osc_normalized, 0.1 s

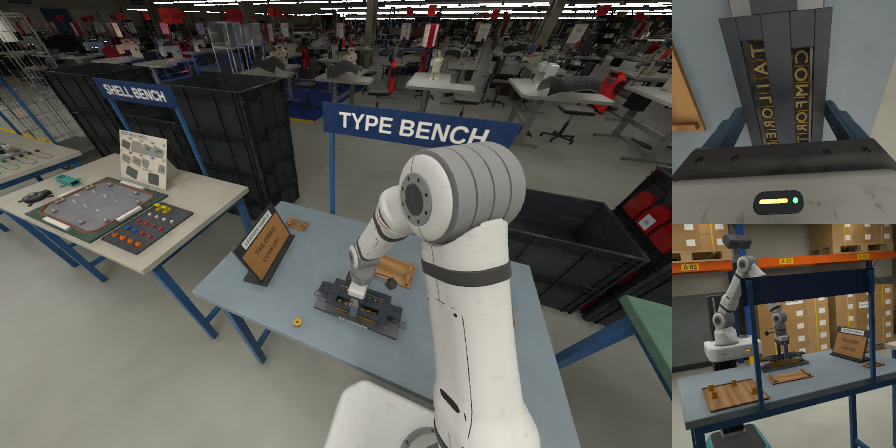R 390 265 71, 0 0 -100, -100 -2 0, 100. Base. Head 23 42. Camera 1 183 752, 68 29 -67, 39 -92 0

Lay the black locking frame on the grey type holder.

[0.002, 0.000, 0.003, 0.000, 0.000, 0.000, -0.63, 0.000, 0.000, 0.000, 0.000, 0.000]
